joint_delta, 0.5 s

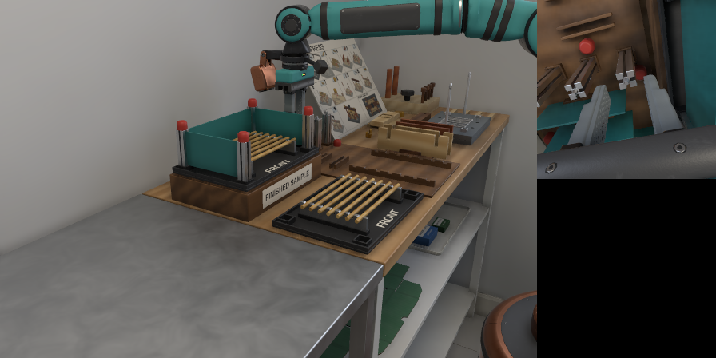R joints -30 16 78 0 86 19, 719 383 129, 0 0 -100, -20 98 0, 36. Base. Camera -117 1295 439, 67 -65 -36, -70 -71 -1

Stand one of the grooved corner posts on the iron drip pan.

R500500542498455495500 B500500500
